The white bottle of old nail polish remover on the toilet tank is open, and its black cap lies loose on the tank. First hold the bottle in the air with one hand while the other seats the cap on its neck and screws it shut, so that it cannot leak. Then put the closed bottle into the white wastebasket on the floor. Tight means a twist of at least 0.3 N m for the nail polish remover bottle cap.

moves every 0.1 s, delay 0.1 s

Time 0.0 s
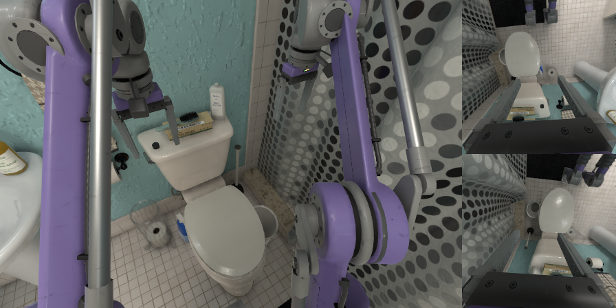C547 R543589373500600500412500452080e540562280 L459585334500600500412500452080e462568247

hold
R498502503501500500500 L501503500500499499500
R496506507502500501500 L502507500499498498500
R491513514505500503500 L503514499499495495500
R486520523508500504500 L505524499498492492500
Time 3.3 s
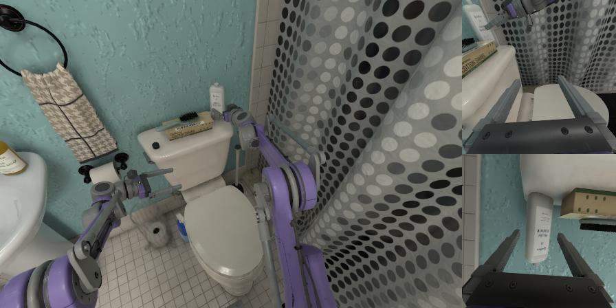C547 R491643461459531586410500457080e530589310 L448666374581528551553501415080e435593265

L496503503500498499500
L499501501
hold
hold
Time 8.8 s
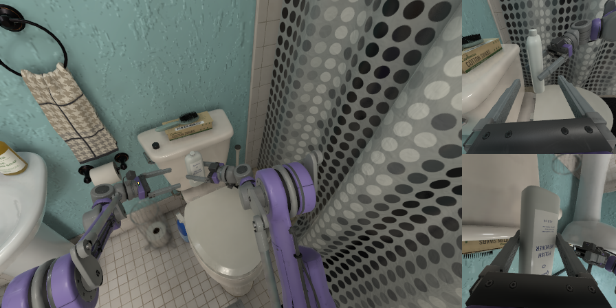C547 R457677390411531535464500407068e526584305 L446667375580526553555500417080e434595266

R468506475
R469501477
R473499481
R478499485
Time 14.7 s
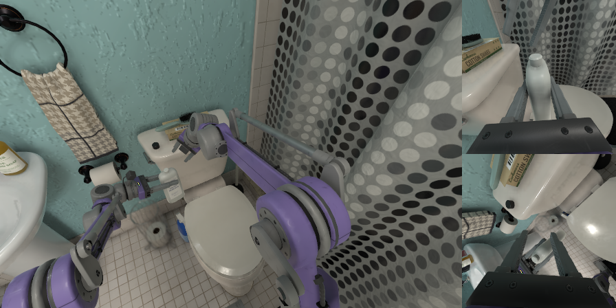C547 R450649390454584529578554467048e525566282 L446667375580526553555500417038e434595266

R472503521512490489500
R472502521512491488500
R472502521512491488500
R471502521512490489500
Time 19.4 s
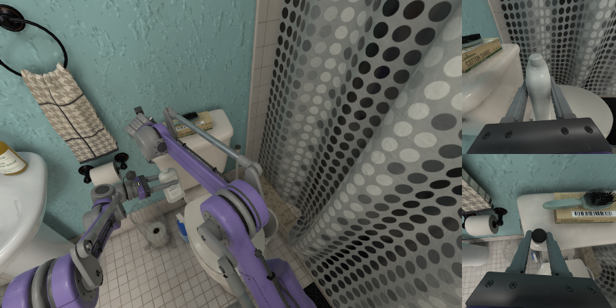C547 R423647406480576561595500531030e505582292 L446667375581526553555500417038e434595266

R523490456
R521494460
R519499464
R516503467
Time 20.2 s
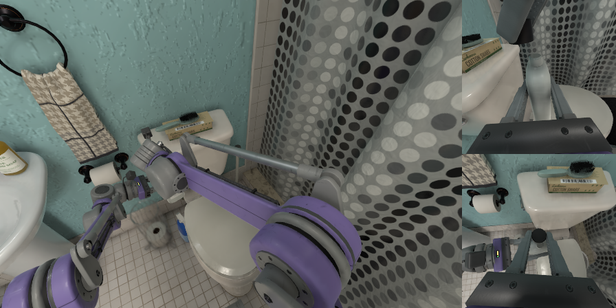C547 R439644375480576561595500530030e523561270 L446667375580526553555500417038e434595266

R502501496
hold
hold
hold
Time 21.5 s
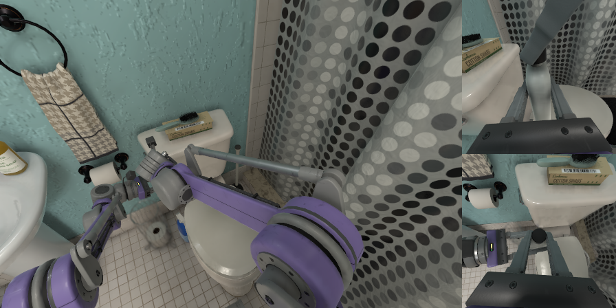C547 R441650373480577561595500530030e523561270 L446667375580526553555500417038e434595266

R500503500
hold
hold
R500501499500500500513
hold
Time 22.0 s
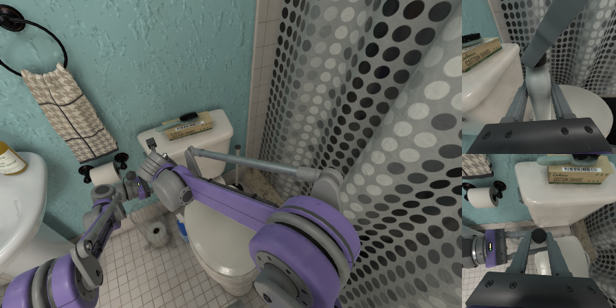C547 R441651373481576562595500530030e522561271 L446668375580526553555500417038e434595266

hold
R500501500
R500500500498500500500
R500500500496500499500
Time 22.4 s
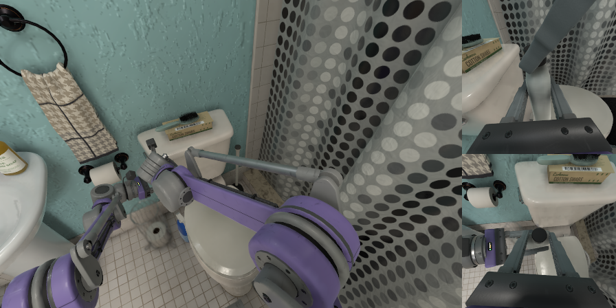C547 R441652373480577561595500530043e522562271 L446667375580526553555500417038e434595266

R500501500492500497500
R500501500487500496500
R500501500483500495500
R501500499482500494500
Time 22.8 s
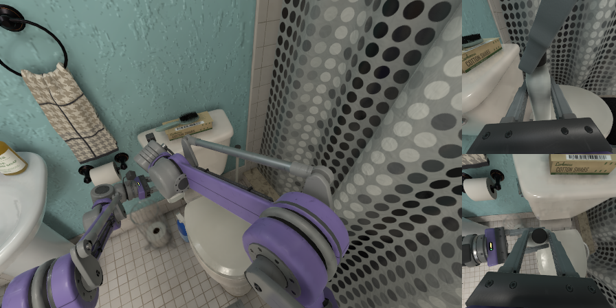C547 R441652373484586549595500530043e521563273 L446667375580526553555500417038e434595266

R501500498482500494500
R501501499482500494500
R500501499481500494500
R500501499481500494500
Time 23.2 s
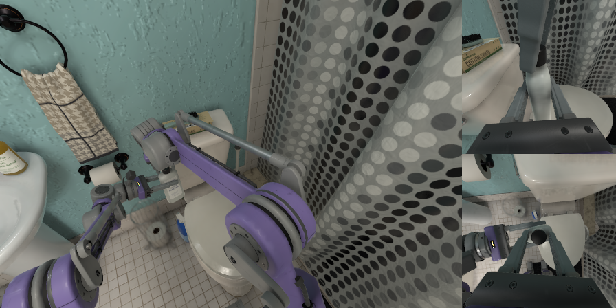C547 R441652373493597524595500530043e515569281 L446667375580526553555500417038e434595266

R501501499484500495500
R501500499488500496500
R500500499492500498500
R500500500496500499500
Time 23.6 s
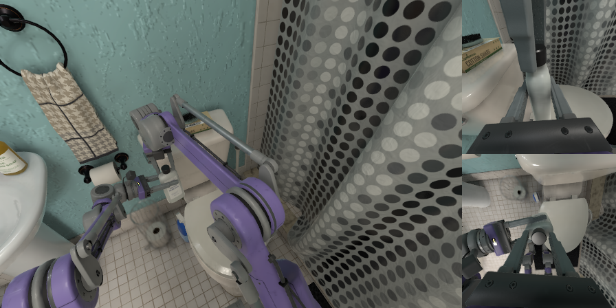C547 R441652372500600502595500530043e508578290 L446667375580526553555500417038e434595266

R500500500
hold
R500500500500500500460
R500500500500500500460
R500500500500500500460
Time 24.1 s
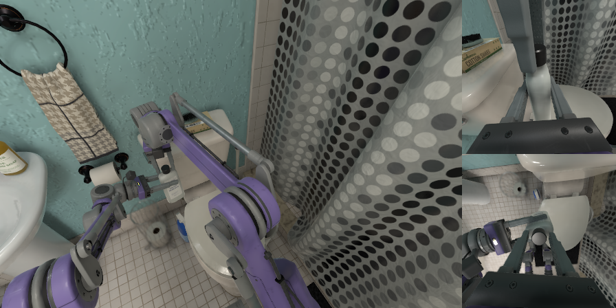C547 R441652372500600500595500530043e507581292 L446667375580526553555500417038e434595266

R500500500500500500460
hold
hold
hold
R500501500
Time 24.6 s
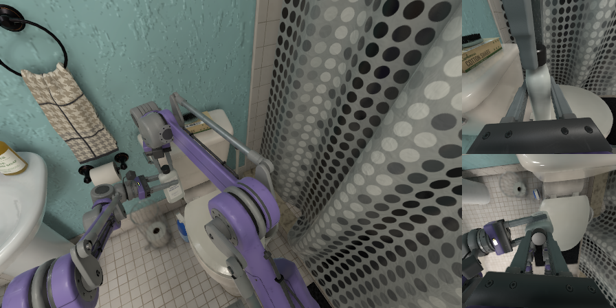C547 R441652372500600500595500530030e507581292 L446667375580526553555500417038e434595266

R500502499500502500500
R500502500500512500500
R500501500500525500500
R500501500500539500500
R500501499500550500500
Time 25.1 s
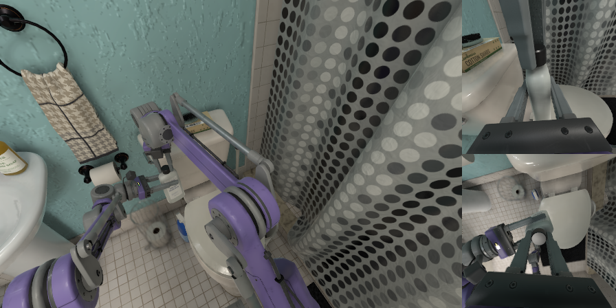C547 R441653372500600500599500513030e507581292 L446668375581526553555500417038e434595266

R500501499500555500500
R500501499500556500500
R500501500500556500500
R500501500499556500500
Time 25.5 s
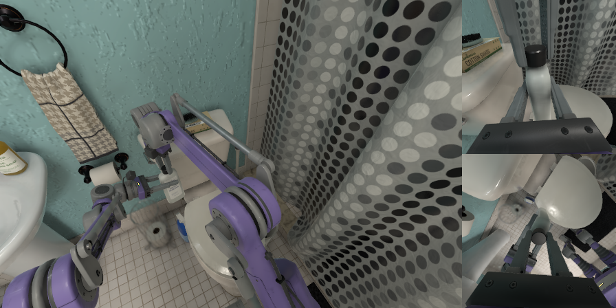C547 R441653372500600501580501440030e507580292 L446668375581526553555500417038e434595266

R500501500499556500500
R500501499499556500500
R500501499499555500500
R499501499499555500500
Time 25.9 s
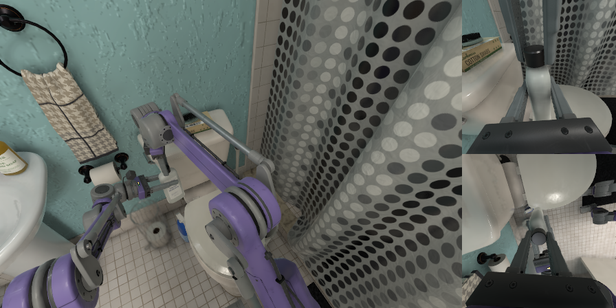C547 R441653372500600501510501401030e507580292 L446668375581527553555499417038e434595266

R499501500499555500500
R499501500499555500500
R500501500499556501500
R500501499500556501500
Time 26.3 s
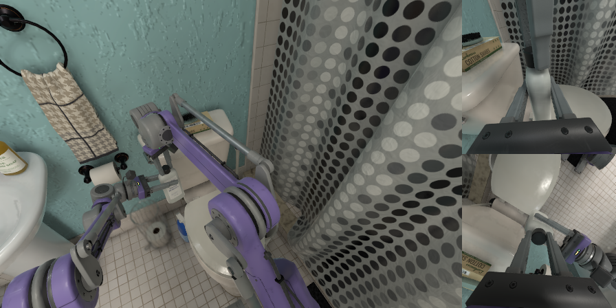C547 R441653372501600500435501424030e507581292 L446668375580527553555499417038e434595266

R500501500500555501500
R499501500499555501500
R499501500499555501500
R500500500500555501500
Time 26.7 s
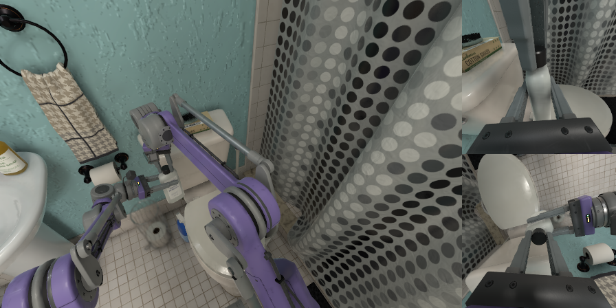C547 R441653372501600500400501497030e507581292 L446668375580527553555500417038e434595266

R500500500500555501500
R499500500500555501500
R499501500500555501500
R499501500500554501500
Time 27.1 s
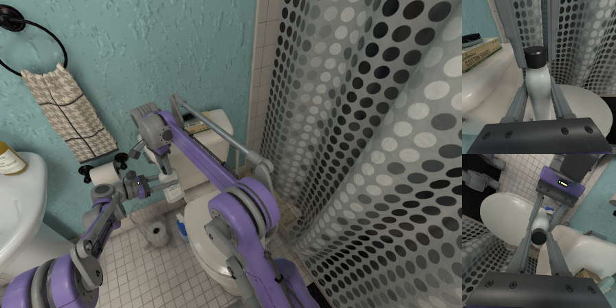C547 R441653372501600500429501571030e507581292 L446667375580527553555500417038e434595266

R500500500500548501500
R500500500500541500500
R500500500500537500500
R500500500500537500500
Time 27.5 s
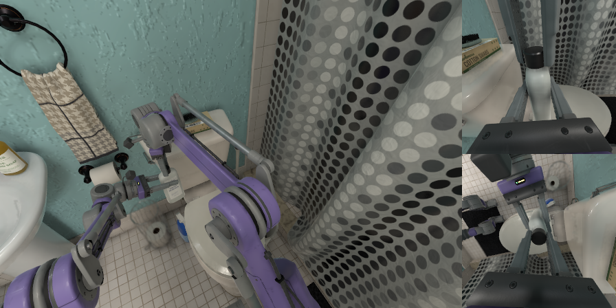C547 R441653372500600500490500599030e507581292 L447667375582526551553500415038e434596266

R500500500500538500500
R500500500500535500500
R500500500500524500500
R501500500500514499500
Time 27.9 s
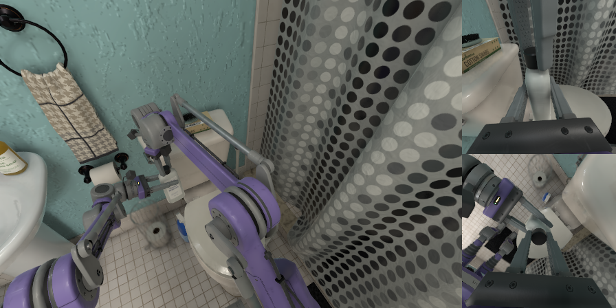C547 R441653372500600500540500592030e507580292 L447667375581527552554499416038e434596266

hold
R501500500500504500500
hold
hold
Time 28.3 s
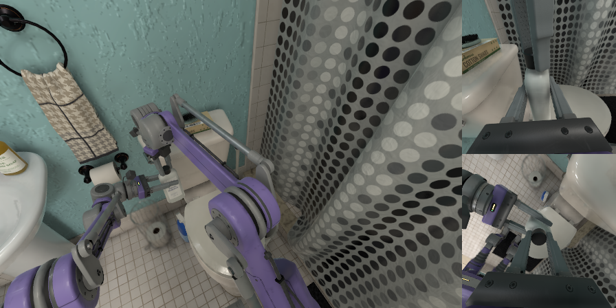C547 R441653372500600500549500587030e507580292 L447667375582526551553500415038e434596266

L499499500500497499528
hold
hold
hold
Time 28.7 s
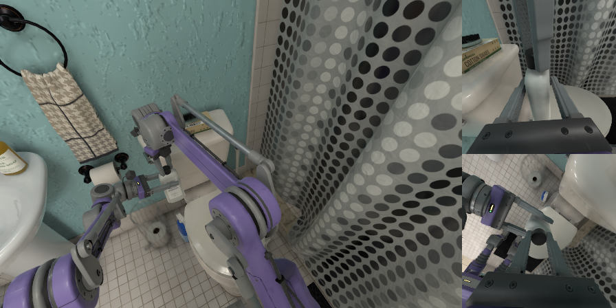C547 R441654372500600500551500586030e507580292 L446667375581526552554500416057e434596266

hold
hold
R501498500 L499499499
R504498502 L496498497
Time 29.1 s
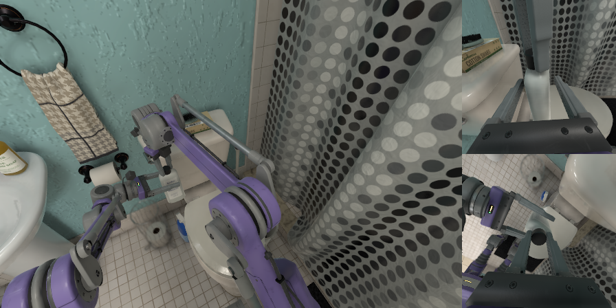C547 R441654372500600500551500586030e507580292 L446667375581526553555500417066e434595266

R510499506 L490497494
R518500511 L484494490
R526501513 L481490487
R535503513500501500500 L480485486
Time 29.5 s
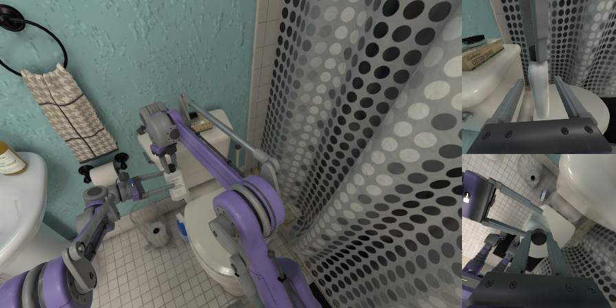C547 R447654376500600500551500586030e509580293 L441665372580526553555500417066e433594264

R542506512500502500500 L483484488
R548508510499503500500 L487486492
R551510509499504501500 L493490496
R553511508500504501500 L497495498
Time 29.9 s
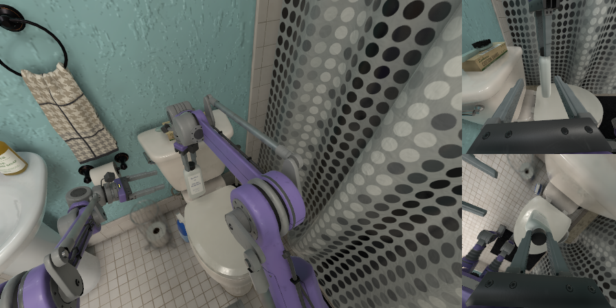C547 R466657381499600499554501584030e516576292 L435659368580526553555500417066e431590261

R553512507500504501500
R553512507499504500500
R553512508499504500500
R553511508500504501500
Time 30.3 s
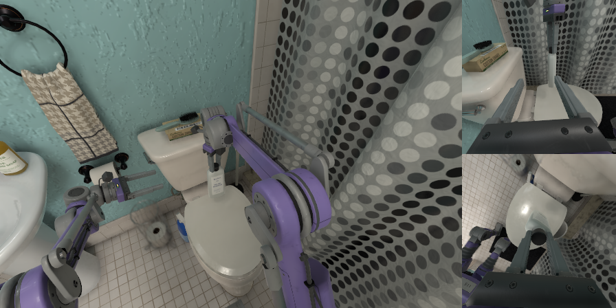C547 R489663384497600499559502580030e524572291 L434658367581526553555500417066e431589260

R553511507500504501500
R553512507500504500500
R552512508500504500500
R552511509500503501500
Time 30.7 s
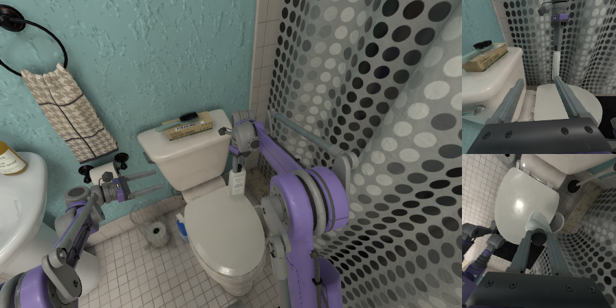C547 R512669387496600499564503577030e530570292 L434658367581526553555500417066e431590260

R553511508499503501500
R553512507499504501500
R552513507500504501500
R551514507500504500500
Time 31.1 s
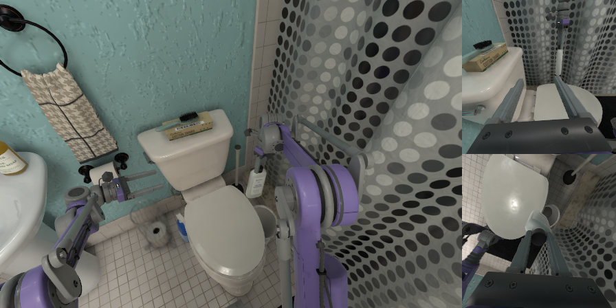C547 R534675391494600499568505573030e537572295 L434658367581526553555500417066e431590260

R544518507500503500500
R534526505500503500500
R522536503
R511545502
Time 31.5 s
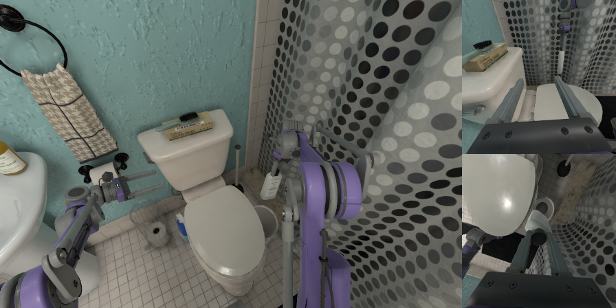C547 R552685393493600499571506570030e543577301 L434658367580526553555500417066e431589260

R504550501
R500552500
R500553500
R500554500
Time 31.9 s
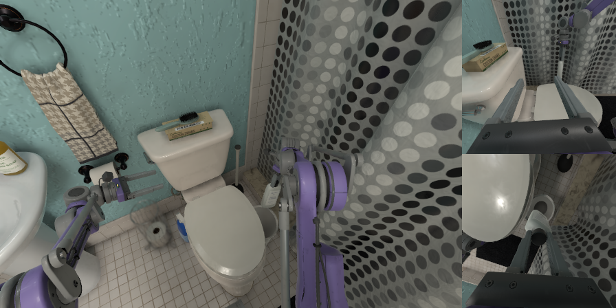C547 R553707394493600499571505570030e545587310 L434658367580526553555500417066e431589260

R500553500
R500553500
R500550500
R499544499
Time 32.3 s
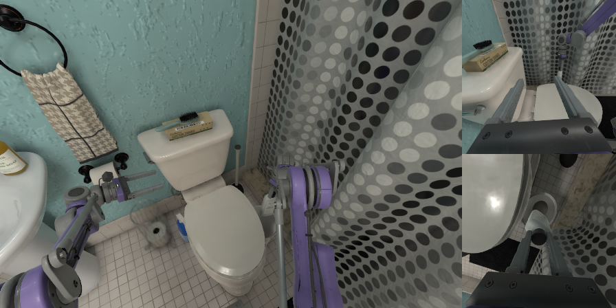C547 R554731394493600499571505570030e546602320 L434658367580526553555500417066e431589260

R499533499
R500521500
R501510500
R500503500
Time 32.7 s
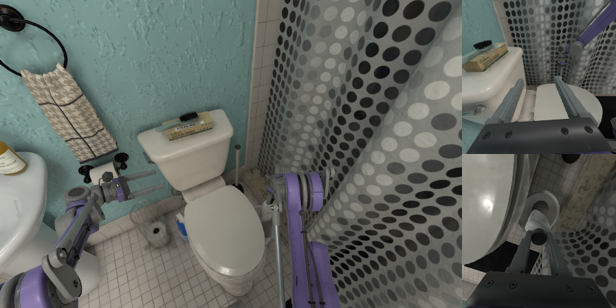C547 R553745394493600499571505570030e547613324 L434658367580526553555500417066e431589260

R500499500500500501500
hold
hold
hold
